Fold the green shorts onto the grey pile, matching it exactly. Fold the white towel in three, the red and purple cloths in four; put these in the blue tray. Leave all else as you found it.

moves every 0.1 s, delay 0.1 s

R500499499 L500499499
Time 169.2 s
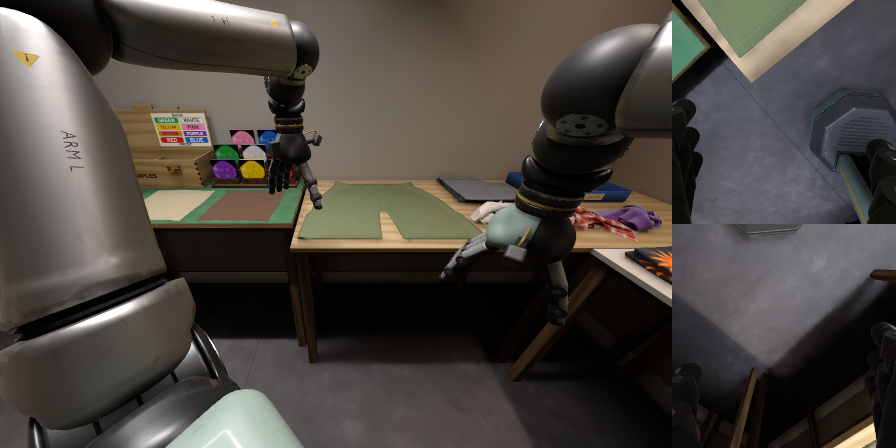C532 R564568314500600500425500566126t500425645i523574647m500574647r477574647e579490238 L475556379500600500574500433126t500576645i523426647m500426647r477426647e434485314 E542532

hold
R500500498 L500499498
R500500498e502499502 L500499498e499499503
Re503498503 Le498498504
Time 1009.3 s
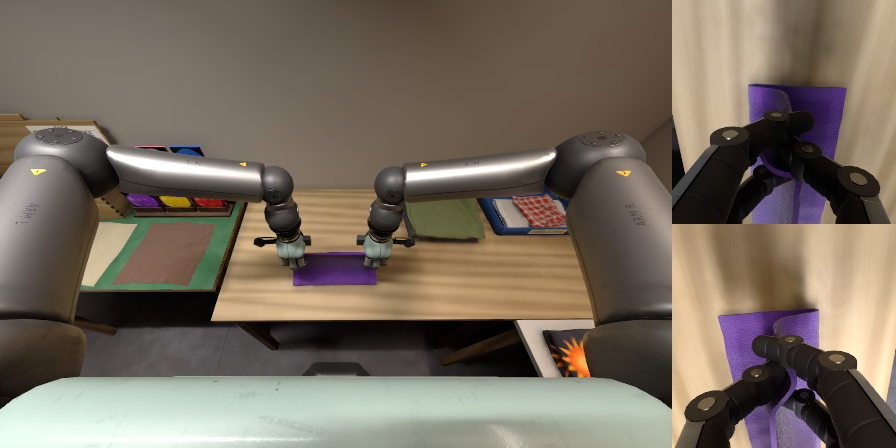C552 R527651335500600504500504400000t500493645i523487640m500509649r477495643e592549317 L469651335500600504500496600000t500503643i523512640m500487650r477505643e405548316 E500552

R501493492499500500500 L500493491499500500500
R501493491498500500500 L500493492
R501493491 L500493492499500500500
R500493492499500500500 L499493492498500500500
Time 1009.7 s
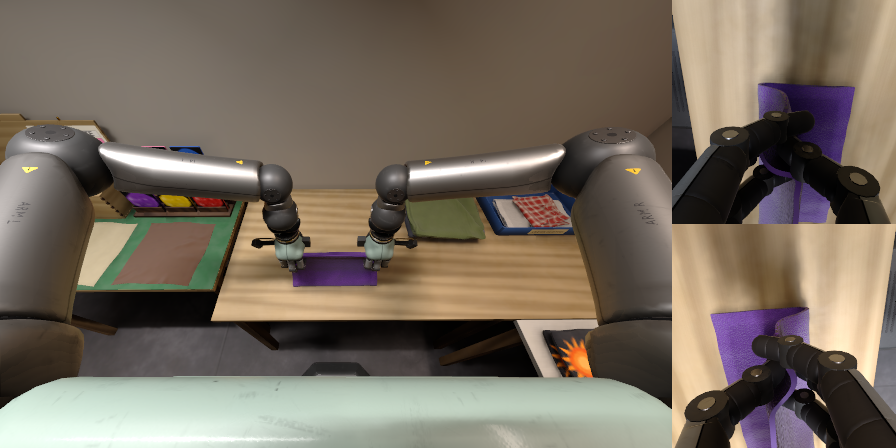C552 R527649332500600502500502400000t500493645i523487640m500509649r477495643e593548316 L469649332500600502500498600000t500503643i523512640m500487650r477505643e404547315 E500552

R500493492499500500500e498492500 L499493492
R500494492499500500500e499490500 L500493491
R500496491e498491500 L500496491e499498500
R500499490501500500500e497492500 L499499491e501498501
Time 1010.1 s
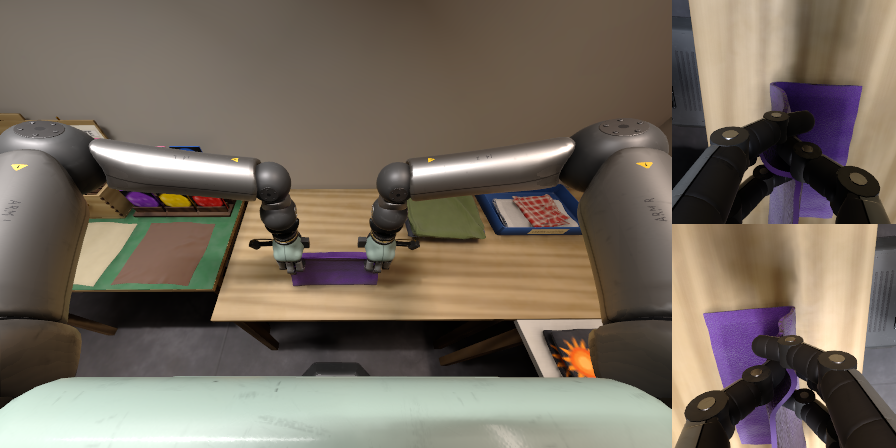C552 R527645329500600501500501400000t500493645i523487640m500509649r477495643e593543316 L469645328500600501500499600000t500503643i523512640m500487650r477505643e403545315 E500552

R501501491e500497500 L500501491501500500500
R501502490501500500500e500501500 L500502490502500500500
R501501491502500500500e500501500 L500501490502500500500
R500501490e500502500 L500501491
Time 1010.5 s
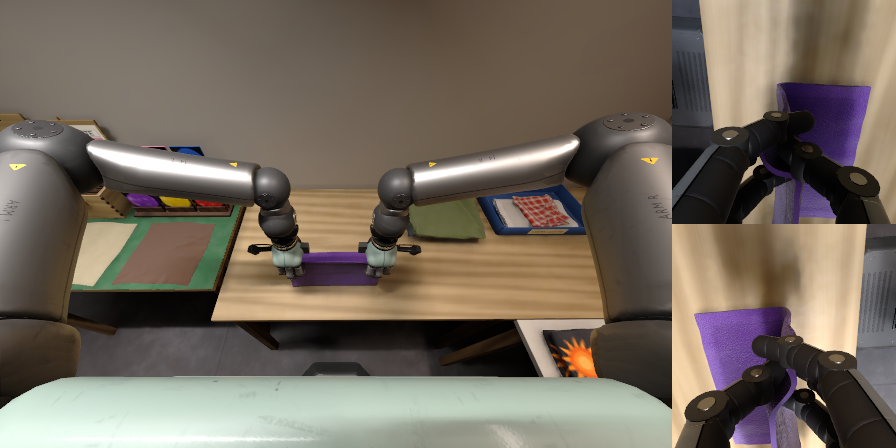C552 R527647325500600502500502400000t500493645i523487640m500509649r477495643e592544316 L469647325500600503500497600000t500503643i523512640m500487650r477505643e403546315 E500552

R500505491501500500500 L499505491501500500500
R500507492 L499507492
R501508493 L500508493
R501508494 L500508494
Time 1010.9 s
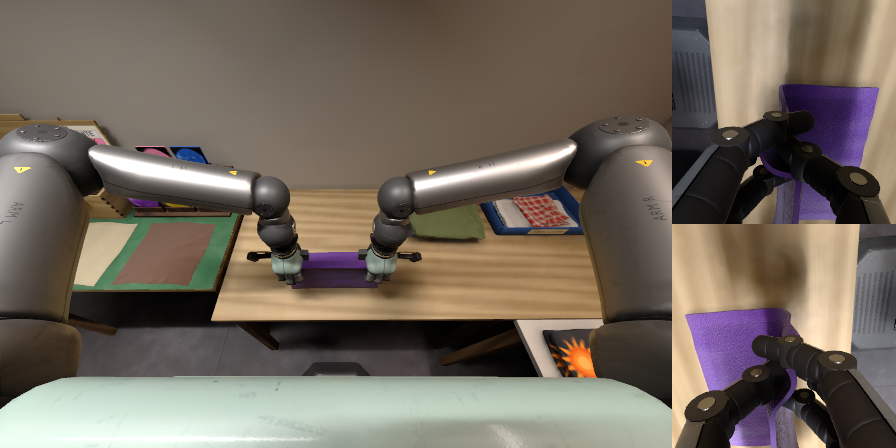C552 R527649322500600504500504400000t500493645i523487640m500509649r477495643e592546317 L469649322500600504500496600000t500503643i523512640m500487650r477505643e403548315 E500552

R500505496 L500505496
hold
hold
hold
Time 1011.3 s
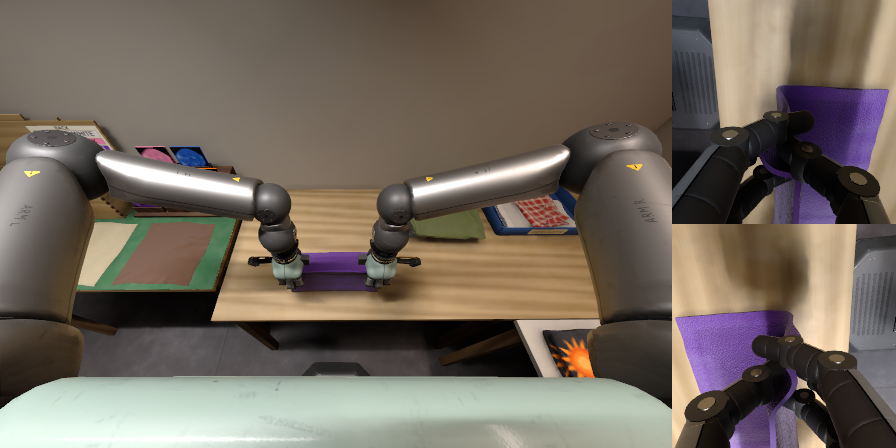C552 R527651321500600504500504400000t500493645i523487640m500509649r477495643e592547317 L469651321500600504500496600000t500503643i523512640m500487650r477505643e403549315 E500552

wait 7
R501500503499500500500 L499500502498500500500
R501501507497500500500 L499501505497499500500
R501502509496500500500 L500501507497499500500
R501502509497500500500 L500502507497500500500
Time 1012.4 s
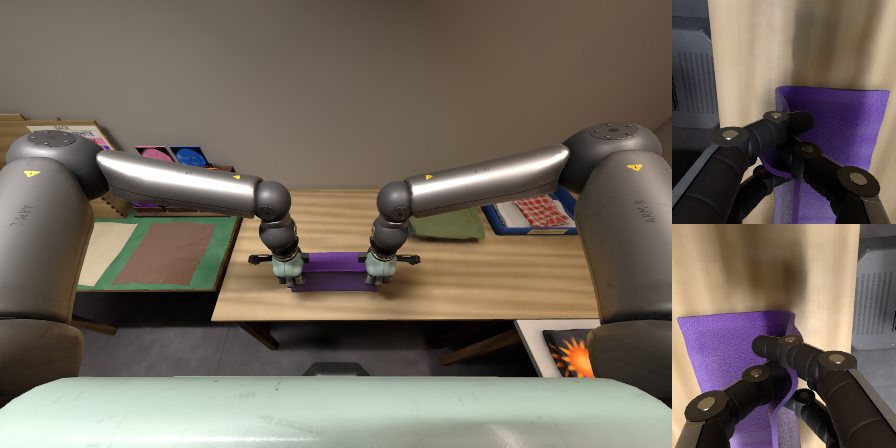C552 R527651323500600501500501400000t500493645i523487640m500509649r477495643e592547317 L469651322500600501499499600000t500503643i523512640m500487650r477505643e403549315 E500552

R500502508497500500500 L499502507496500500500
R500501508496500500500 L499501506496500500500
R501501508496500500500 L499501507497500500500
R501502508497501500500 L499502507497500500500
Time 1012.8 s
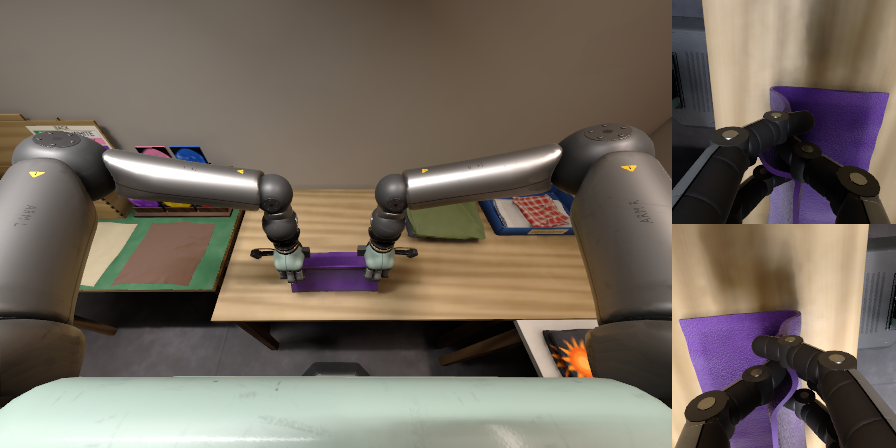C552 R527652327500600495500495400000t500493645i523487640m500509650r477495643e591548317 L469652325500600495500505600000t500503643i523512640m500487650r477505643e404550316 E500552

R501504508497501500500 L499504507496499500500
R501506508496500500500 L500506507496499500500
R501507508496500500500 L500507507496500500500
R501507508496500500500 L499507508496500500500
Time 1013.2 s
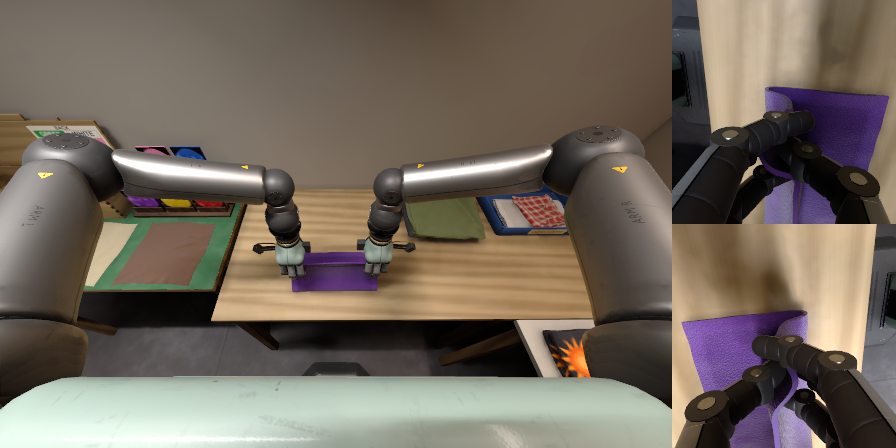C552 R527655331500599490500490401000t500493644i523487640m500509650r477496643e589549318 L469655329500599490499510599000t500503643i523512640m500487650r477505643e406551316 E500552

R501507507496500500500 L499507508496500500500
R501507507496500500500 L499507507496500500500
R501507508496500500500 L499507507496500500500
R501507508496500500500 L499507507496500500500
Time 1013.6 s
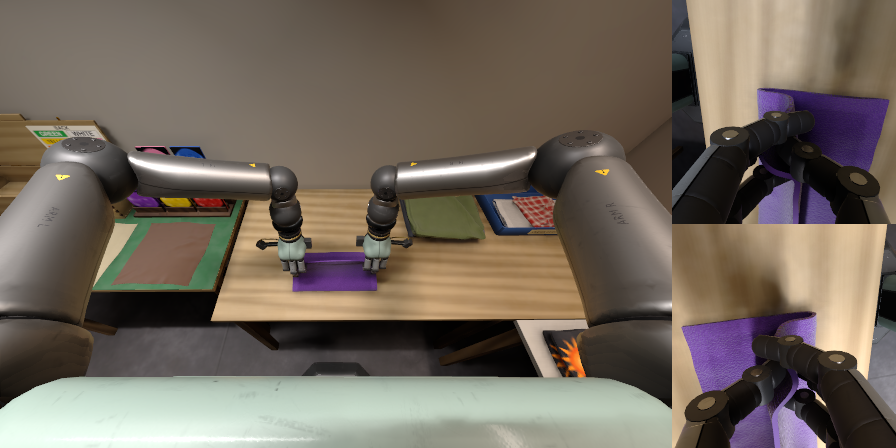C552 R527658334499599484500484401000t500493644i523487640m500509650r477496643e586552319 L469658332501599483500517599000t500503643i523512640m500487650r477505643e409553318 E500552

R501507507496500499500 L500507508496500501500
R501507507496500499500 L500507508496500501500
R501507508496500500500 L499507507496500500500
R501507508496500500500 L499507507496500500500
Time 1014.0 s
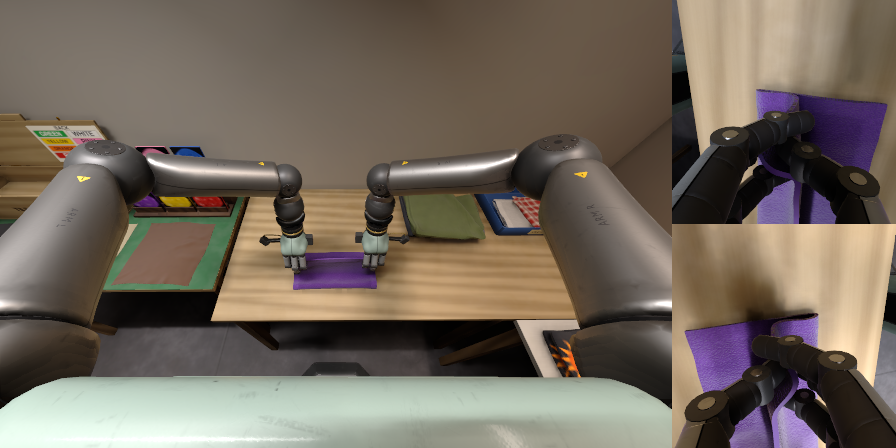C552 R527661338500597477500477403000t500493644i523487640m500510650r477496643e581554320 L469661336500597477500523597000t500503643i523512640m500487650r477505643e414556319 E500552

R501508508496500500500 L499507508496499500500
R501508508496501500500 L499508508496499500500
R501507508496501500500 L499508508496500500500
R502507508496500499500 L500507508496500500500
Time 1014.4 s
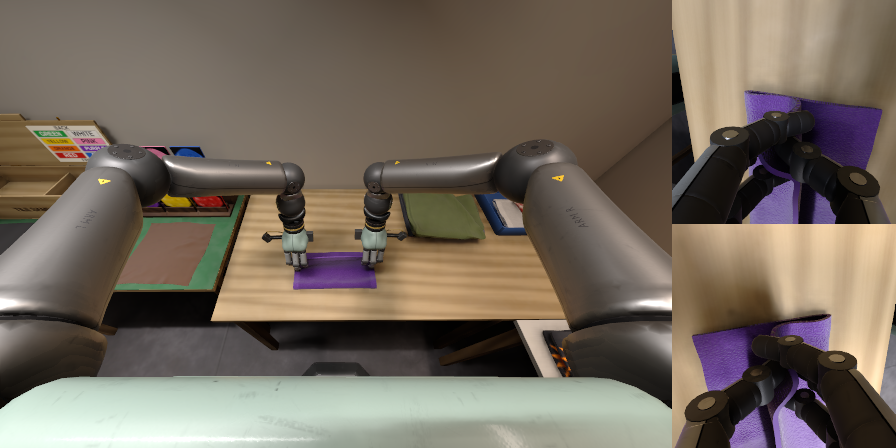C552 R527665342499596471500471404000t500494644i523487640m500510650r477496643e575557321 L469665339500596471499529596000t500503643i523512640m500487650r477505643e420558320 E500552

R502507507496500499500 L500507508496500501500
R501507507496500500500 L499507508496500501500
R501507508496500500500 L499507507496500500500
R501506508497500500500 L499506507497500500500
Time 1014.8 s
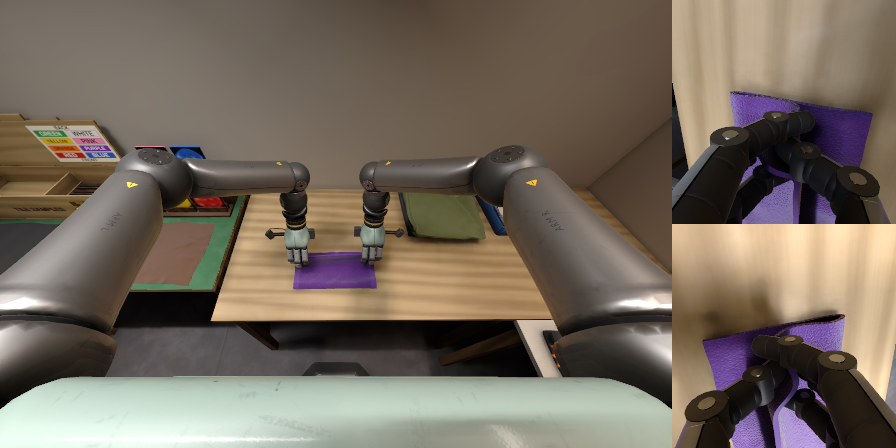C552 R527668345500594465500465406000t500494644i523487640m500510650r477496643e567560322 L469668343500594465500535594000t500502643i523512640m500487650r477505643e428561321 E500552

R501503504 L499504504498500500500
hold
hold
hold
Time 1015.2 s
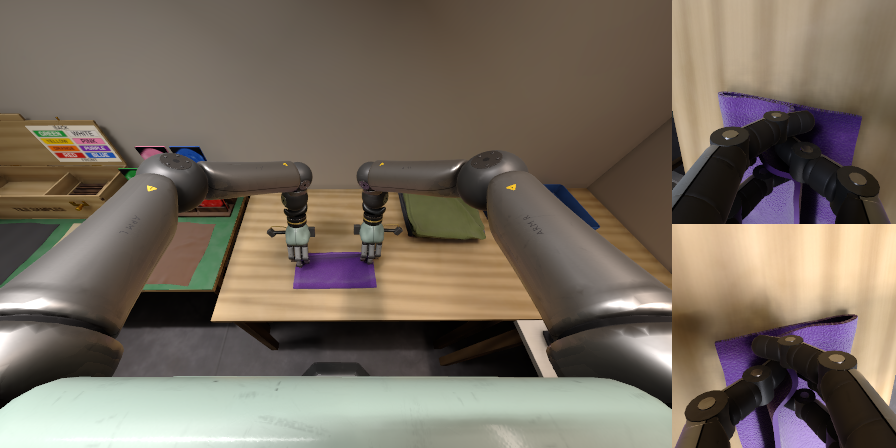C552 R527669347500593463500463407000t500494644i523487640m500510650r477496643e564561322 L469669345500593462500538593000t500502643i523512640m500487650r477505643e431562321 E500552

R501500501499500499500 L499500501
R501502503498500499500 L499501504499500500500
R500502503 L499502505
R501502503499500500500 L499503504499500501500
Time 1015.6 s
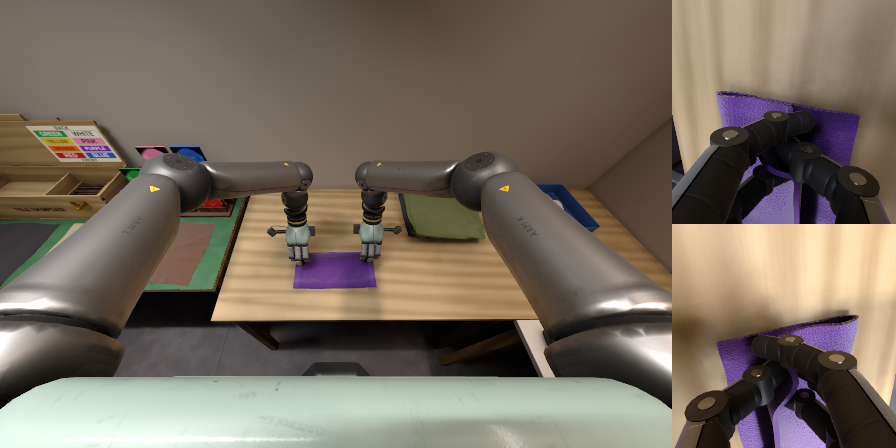C552 R527670348500592461500461408000t500494644i523487640m500510650r477496643e560563322 L469670346501592461500539592000t500502643i523512640m500487650r477505643e433563322 E500552

R501501502499500500500 L499502503499500501500
R501501502498500500500 L499502503499500501500
R501502502 L499502504499499500500
R500502502499500499500 L499502504499499500500
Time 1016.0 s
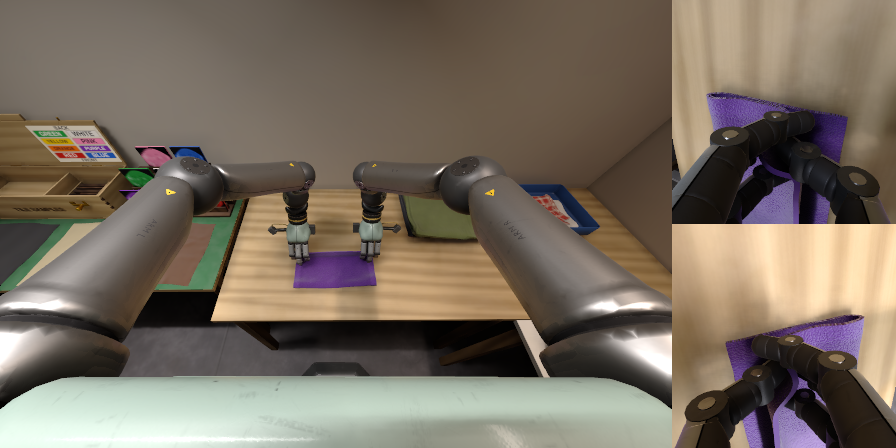C552 R527671350500591459501459409000t500494644i523487640m500510650r477496643e555565322 L469671348500592460500540592000t500502643i523512640m500487650r477505643e439565322 E500552

R501502502499500499500 L499501504499500500500
R501501502499500500500 L499501504499500500500
hold
R501499499
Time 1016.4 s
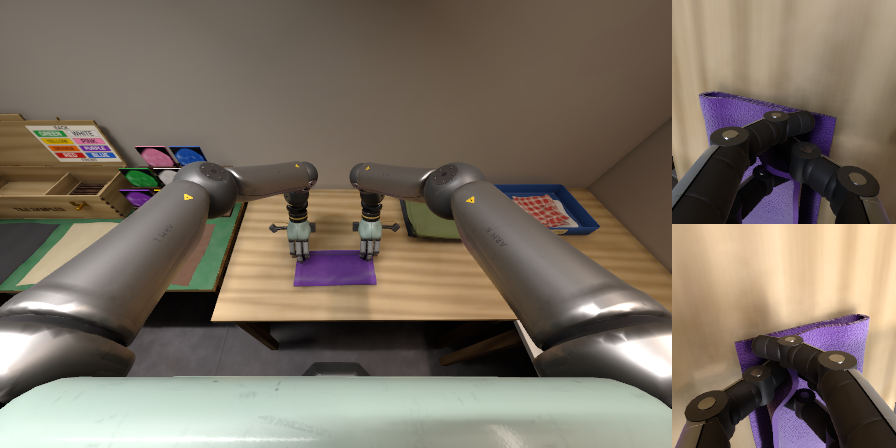C552 R527672351500591458500458409000t500494644i523487640m500510650r477496643e550567321 L469672350500591458499542591000t500502643i523512640m500487650r477505643e444567321 E500552

hold
hold
hold
Rt500523485m500476489r500495497 Lt500480488i500499500
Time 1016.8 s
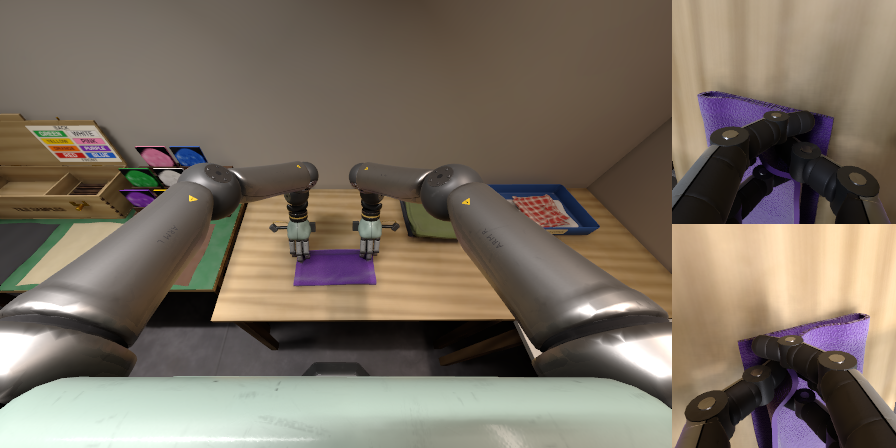C552 R527672352500591458500458409000t500494644i523487640m500510650r477496643e549567321 L469672351500591458499542591000t500502643i523512640m500487650r477505643e444567321 E500552

R501498497t500514491i500509504m500485493r500503500 L500498498t500490493i500491503m500517492r500496500
Rt500494498i500524506m500503496r500516502 Lt500510500i500476506m500500496r500483503
Rt500480501i500536507m500511497r500522503 L499498498t500524502i500465506m500489496r500478503
R501498497t500477502i500529504m500514497r500527503 L499498498t500527503m500487497r500473503
R500497497501500500500t500479502i500520502m500515499 L500497498t500523503m500487499
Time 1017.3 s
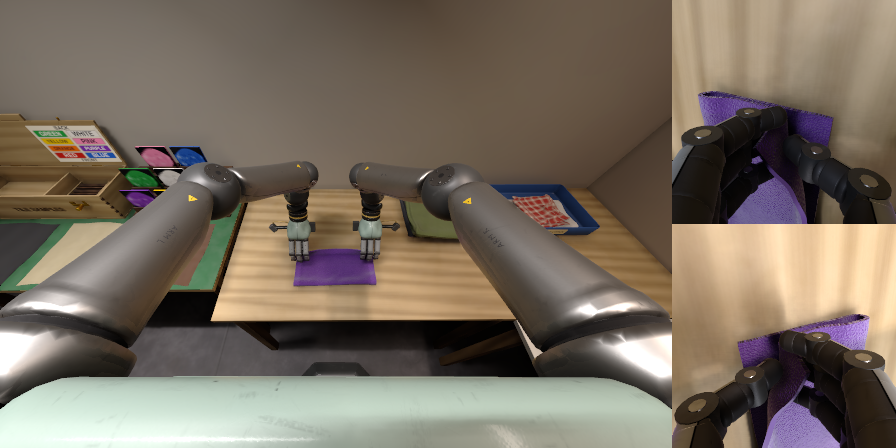C552 R527672351500591458500458409019t500481644i523517647m500518647r477515646e550567321 L468672351500591458499542591021t500518644i523482646m500480647r477484646e444567321 E500552

Rt500490501i500509500m500509500r500511501 L500497497501501500500t500511501i500492500m500494500r500489501
R501498498t500497500m500504500 Lt500503500i500496500
Rr500501500 Lr500499500
R500498498501501500500 L500498498
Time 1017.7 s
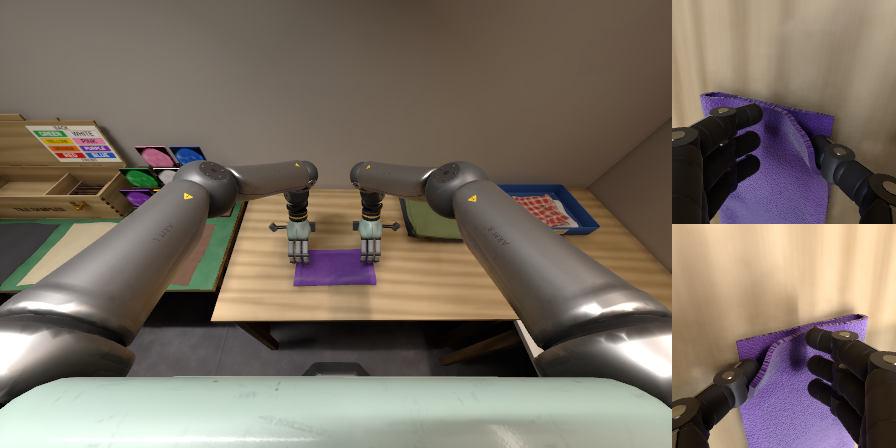C552 R527672351500591458500458409037t500472645i523526647m500526646r477526647e551566321 L468671351500591459500541591037t500528645i523474647m500474646r477474647e443566321 E500552

hold
hold
hold
hold
hold
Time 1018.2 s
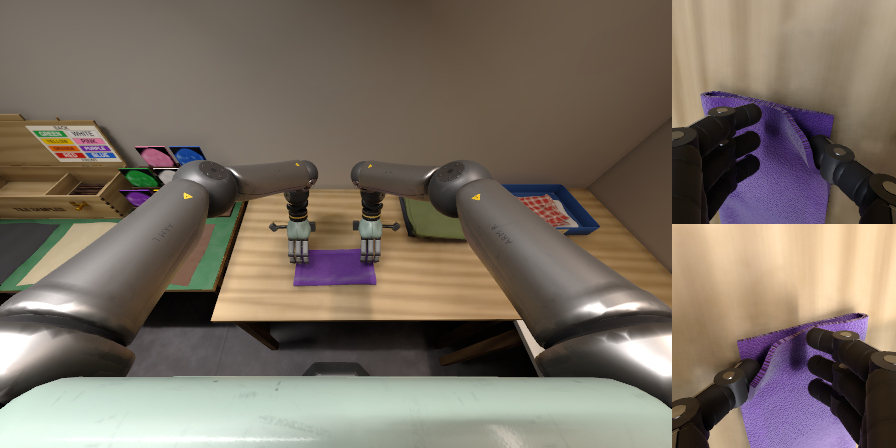C552 R527671351500591459499459409036t500472645i523526647m500526646r477526647e553566321 L468671351500591459500541591037t500528645i523474647m500474646r477474647e443566321 E500552

hold
hold
R502499496
L499499497
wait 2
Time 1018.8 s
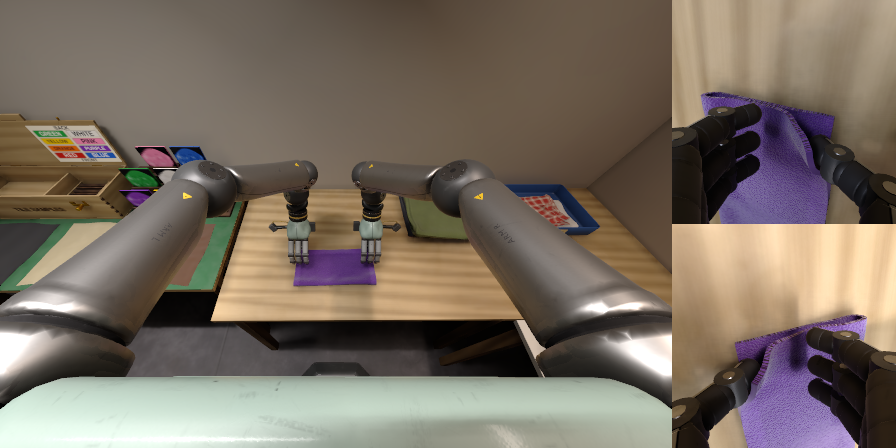C552 R527671351500591459500459409036t500472645i523526647m500526646r477526647e554565322 L468671350500591459500541591037t500528645i523474647m500474646r477474647e442566321 E500552

hold
R500498501501500500500 L500498501501500500500
R500498503502499500500 L500498503502500500500
R501498504502499500500 L500498504503500500500
R501499503502500500500 L499499503503500500500
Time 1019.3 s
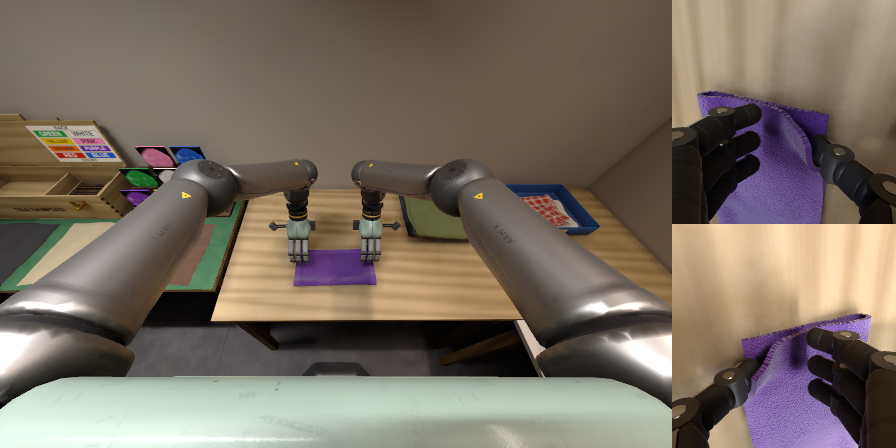C552 R527671353500592461500461408036t500472645i523526647m500526646r477526647e553565322 L468671352500592461500539592037t500528645i523474647m500474646r477474647e442565322 E500552

R500498504503500500500 L499499504503500500500
R500498504503500500500 L500498504503500500500
R501498504503500500500 L500498504503500500500
R501499503 L500499503
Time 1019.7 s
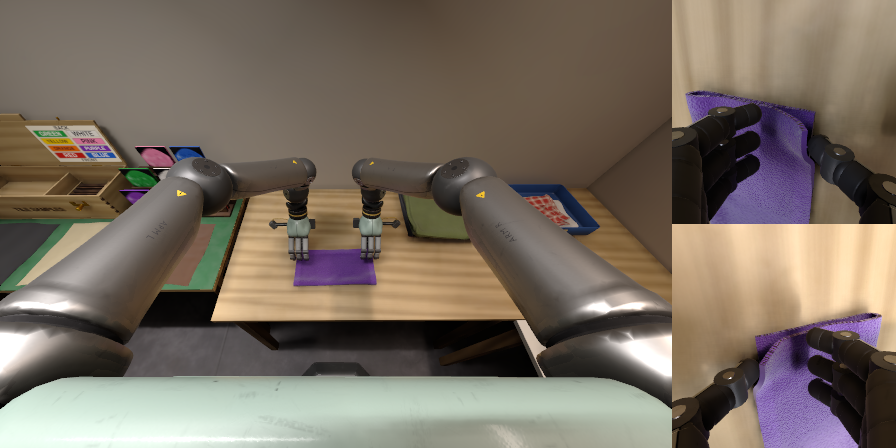C552 R527671356500594465500465406036t500472645i523526647m500526646r477526647e554564322 L468671355500594465500535594037t500528645i523474647m500474646r477474647e440564322 E500552

R500499501501500500500 L500499501501499500500
hold
hold
hold
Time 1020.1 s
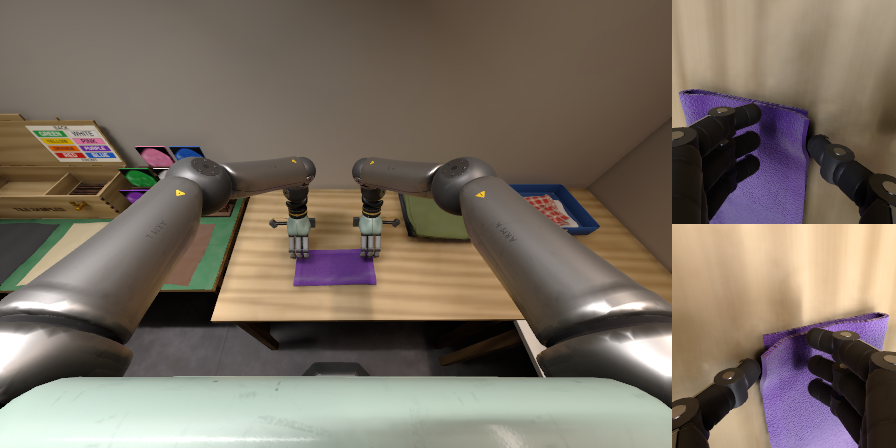C552 R527671356500594465500465406036t500472645i523526647m500526646r477526647e554564322 L468671355500594466499534594037t500528645i523474647m500474646r477474647e440564322 E500552

R501495499503500500500 L499495499503501500500
R501491501506500500500 L500491501506501500500
R501489502507500500500 L500489502507500500500
R501488501508500500500 L500488501507500500500
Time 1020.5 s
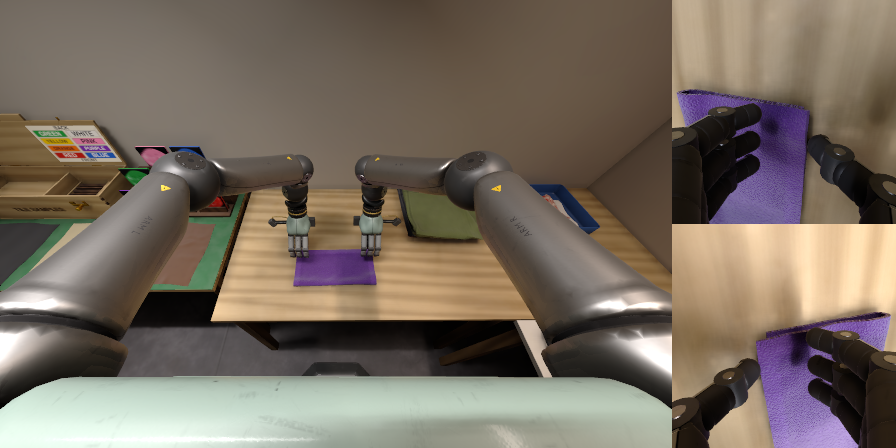C552 R527668358500596472500472404036t500472645i523526647m500526646r477526647e561560322 L468668357500596472500528596037t500528645i523474647m500474646r477474647e434561322 E500552

R501485496509500500500 L498485497509500500500
R502481491510500500500 L498481492510500500500
R502479488510500500500 L498478490511500499500
R502478489511500500500 L498478489511500499500
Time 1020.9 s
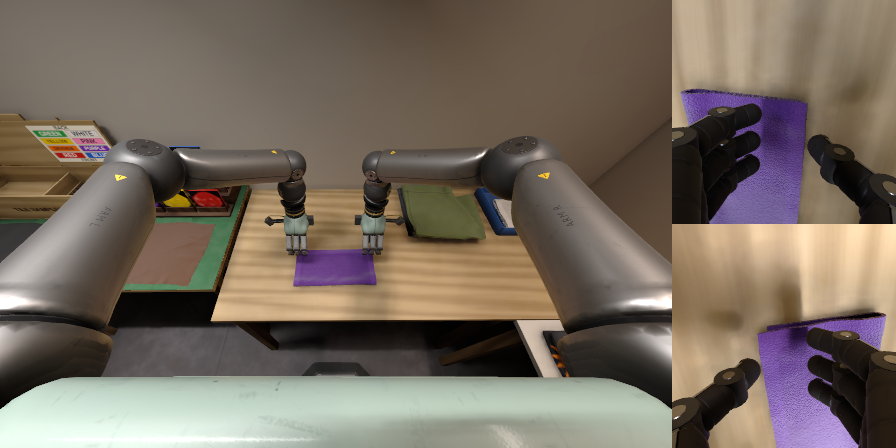C552 R528661355501599486500486401036t500472645i523526647m500526646r477526647e575553321 L468661355500599487500513599037t500528645i523474647m500474646r477474647e420554320 E500552

R502478489511500500500 L497479489511500500500
R502480489510500501500 L498481491510500500500
R501488493 L499487494506500500500
R500496497
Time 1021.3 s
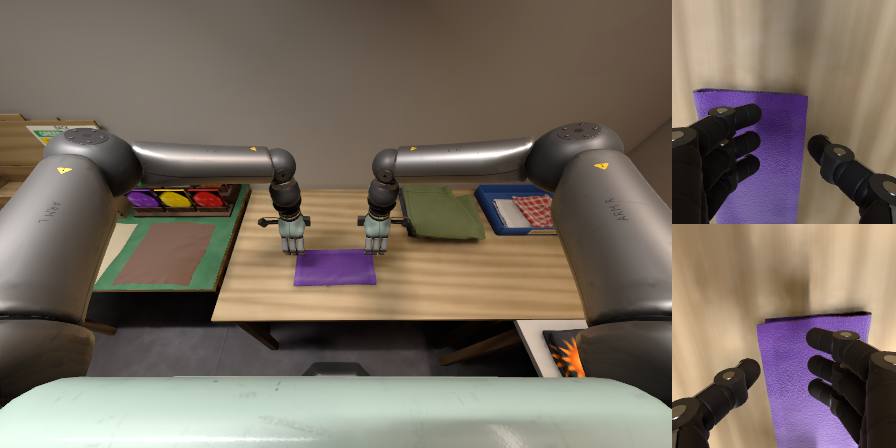C552 R529653352500600500500500400037t500472645i523526647m500526646r477526647e586548319 L467653352500600501500499600037t500528645i523474647m500474646r477474647e410549318 E500552

R500499500500500500500
hold
hold
hold
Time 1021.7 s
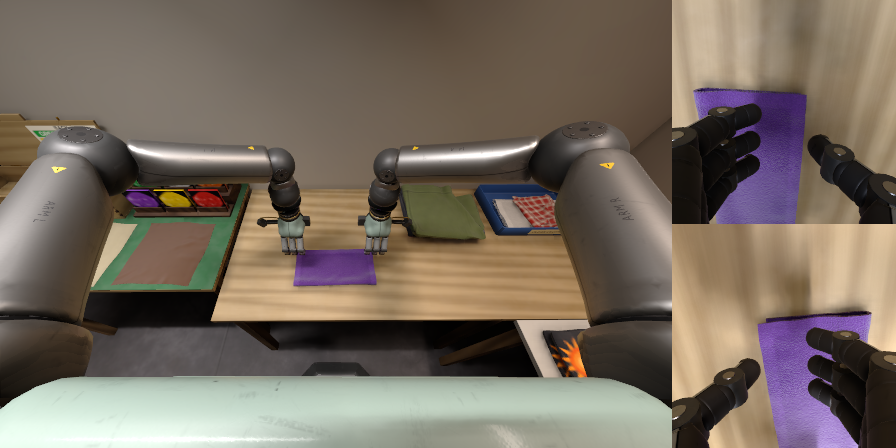C552 R529653352500600500500500400037t500472645i523526647m500526646r477526647e586548319 L467653352500600500500500600037t500528645i523474647m500474646r477474647e410549318 E500552

R500499498
R497501498500504500500t500497500i500504500m500503500r500504500 L497499498
R493503496500511500500t500493500i500507500m500507500r500507500 L491498496501500500500
R489504495500515500500t500490500i500510500m500510500r500510500 L487496493502500500500
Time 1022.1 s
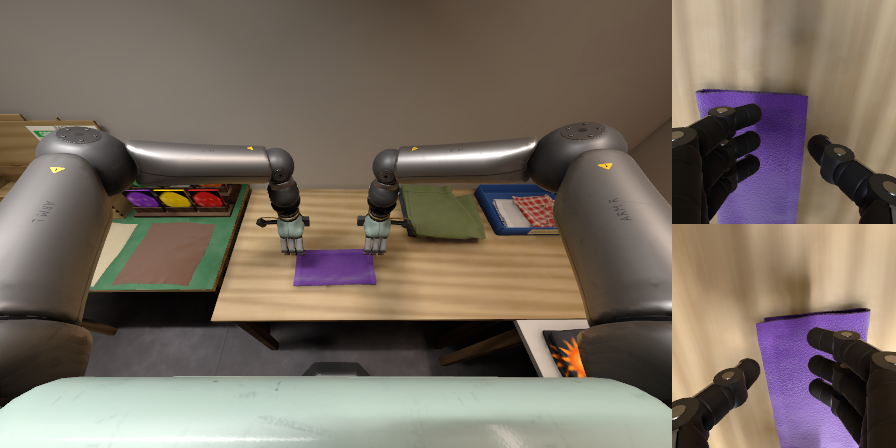C552 R527654352500600500493500400041t500470645i523529647m500529646r477529647e585549319 L465653351500600501500499600037t500528645i523474647m500474646r477474647e408549317 E500552

R488504495500517499500t500488500i500511500m500511500r500511500 L487495492
R488504495500517499500t500487500i500512500m500512500r500512500 L487496493501500500500
R488504495500517500500t500487500i500512500m500512500r500512500e489505503 L487496493502500500500e490493495
R489505495500517500500t500487500i500512500m500512500r500512500 L488496493e487495494
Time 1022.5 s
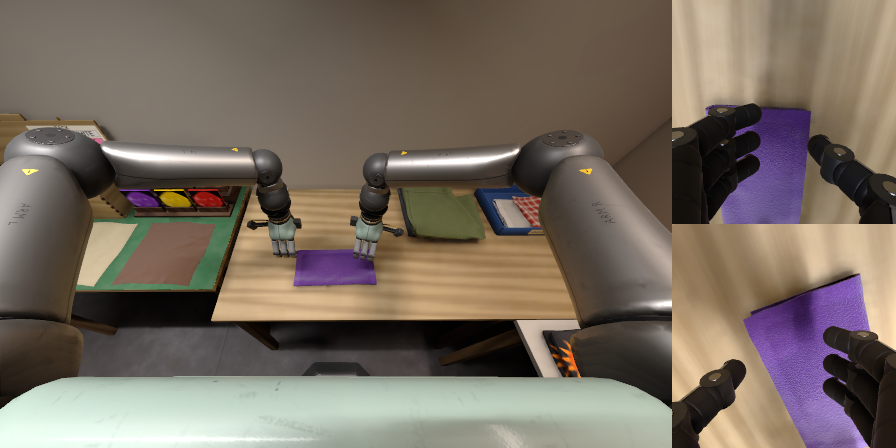C552 R522656350501600500468500405068t500457645i523542647m500542647r477542647e581552320 L460652349500600503500497600037t500528645i523474647m500474646r477474647e402547314 E500552

R489505495501517500500t500487500i500512500m500512500r500512500 L488495493501500500500e489498494
R488505494500517500500t500487500i500512500m500512500r500512500 L487496492501500500500
R488504495500517500500t500487500i500512500m500512500r500512500 L487496493502500500500
R489505495500517500500t500487500i500512500m500512500r500512500 L487497492
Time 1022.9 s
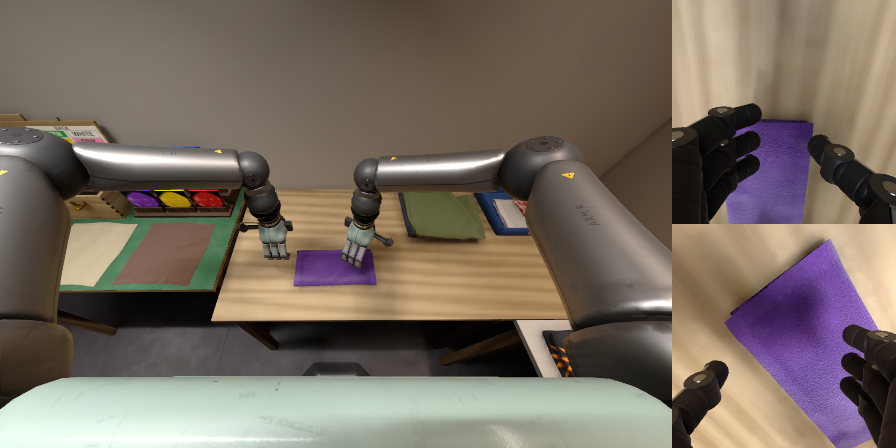C552 R517659348501600500445500417096t500443645i523556647m500557647r477557647e577556321 L454650346500600505500495600037t500528645i523474647m500474646r477474647e396546311 E500552

R489504495501517500500t500489500i500512500m500512500r500511500 L487495493502500500500
R488504495501517500500t500489500i500511500m500510500r500511500 L488495493
R488504495500517500500m500507500 L488496492501500500500
R489504495500517500500t500495500 L488496493502500500500
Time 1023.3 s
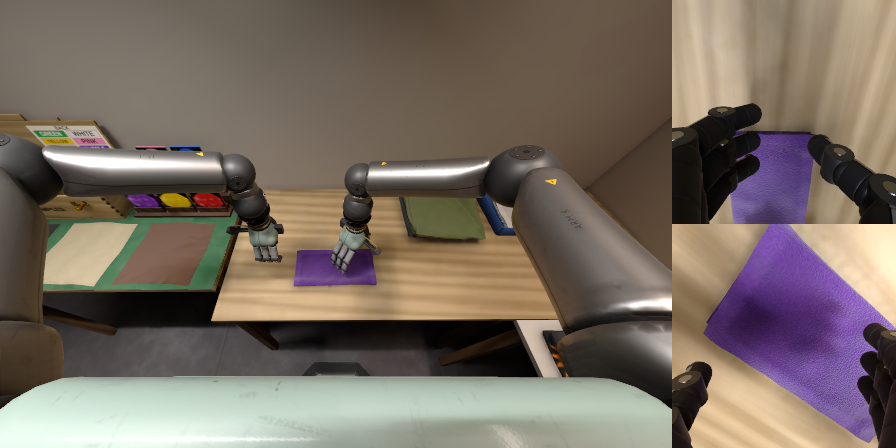C552 R512661347501600500425500434122t500430646i523570647m500570647r477571647e573560322 L448649343500600508500492600037t500528645i523474647m500474646r477474647e390545307 E500552

R489504495500517501500 L488496493
R489504495500517501500 L488496493501501501500
R489505495500517500500 L488496493501500501500
R489505495501517500500 L488496493502500500500
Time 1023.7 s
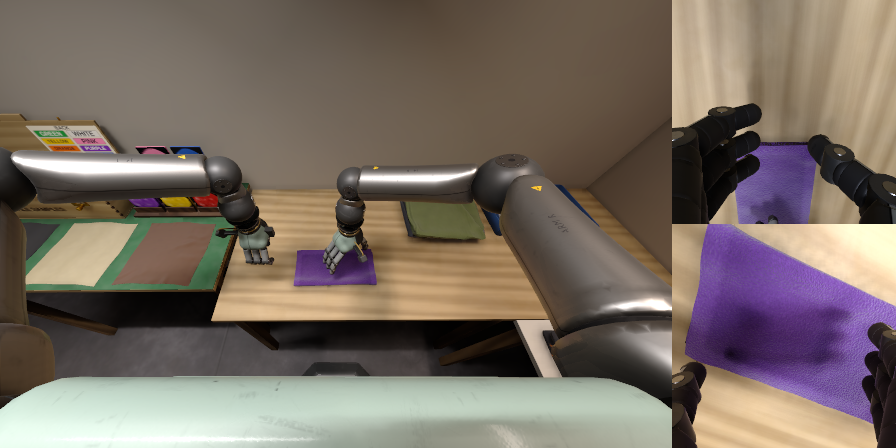C552 R507663345500600499410500456126t500428645i523571647m500571647r477572647e570564321 L443647341500600510500490600037t500528645i523474647m500474646r477474647e385545303 E500552

R489504495501517500500e488504501 L487495493
R489504494500516500500e486498502 L488495492501500500500
R489504495500517500500e485498502 L488496492502500500500
R489504495500517500500 L488496493
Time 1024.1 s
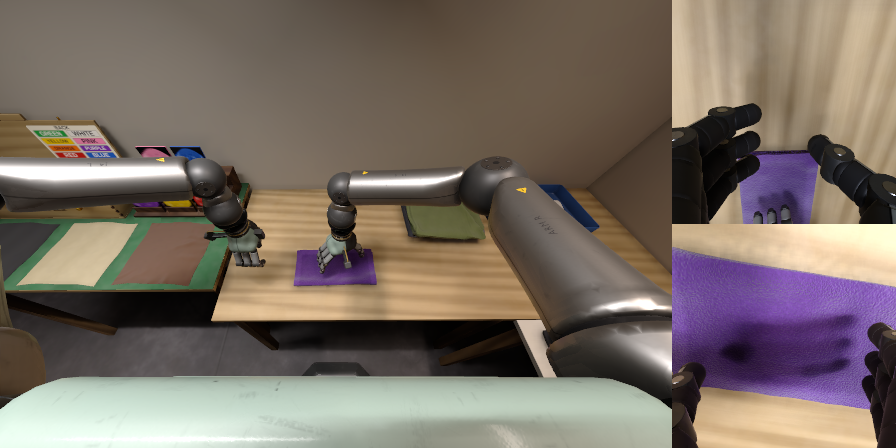C552 R502665343501600500402500480126t500428645i523571647m500571647r477572647e565564322 L437646338500599513500487599037t500528645i523474647m500474646r477474647e379544297 E500552

R489504495500517500500 L488496493501500500500
R492503496500513500500 L491497494
R497502498
hold
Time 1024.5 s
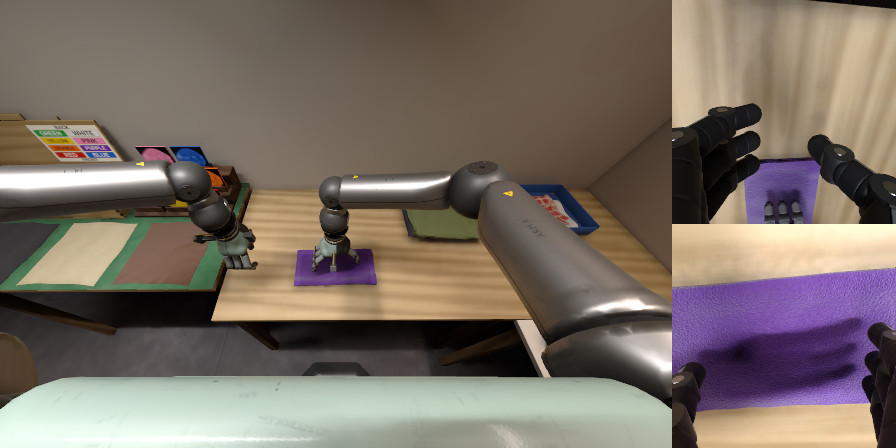C552 R498667342501600499400501498126t500428645i523571647m500571647r477572647e562567322 L433645336501599513500487599037t500528645i523474647m500474646r477474647e375544293 E500552

hold
hold
hold
L501498499501500500500
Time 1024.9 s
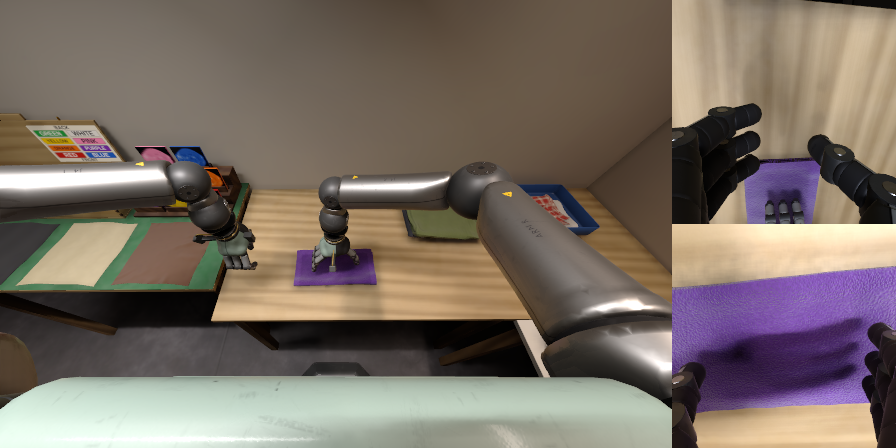C552 R498667342501600499400501498126t500428645i523571647m500571647r477572647e562567322 L433645336500599513500487599037t500528645i523474647m500474646r477474647e375544293 E500552

R501499500
L502499500
hold
hold
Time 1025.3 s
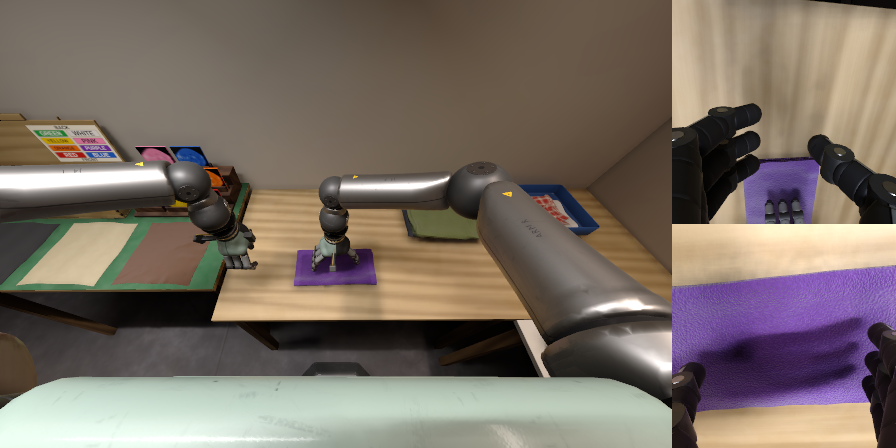C552 R498667342501600499400501498126t500428645i523571647m500571647r477572647e562567322 L434645336500599514500486599037t500528645i523474647m500474646r477474647e375544293 E500552

hold
hold
R500501499501500501500
R501504499
R501505499
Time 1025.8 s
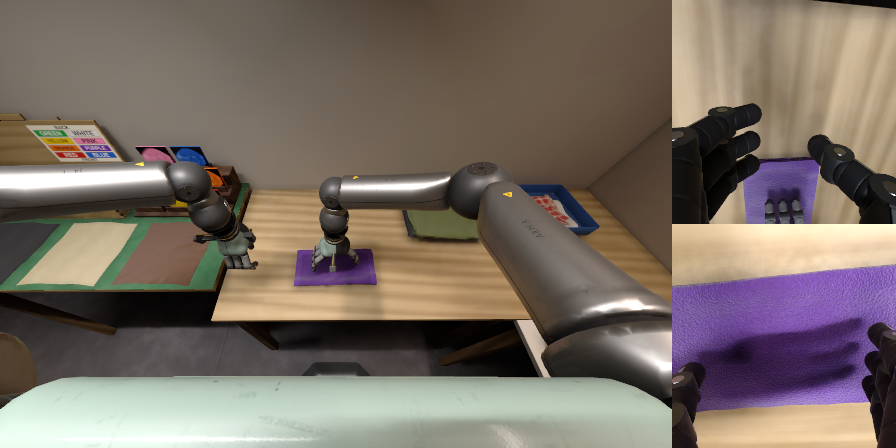C552 R498668342500600500400500498126t500428645i523571647m500571647r477572647e562567322 L434645336500599514500486599037t500528645i523474647m500474646r477474647e375544293 E500552

R501505499500501501500
R501505499
R502505499
R501505499501500501500
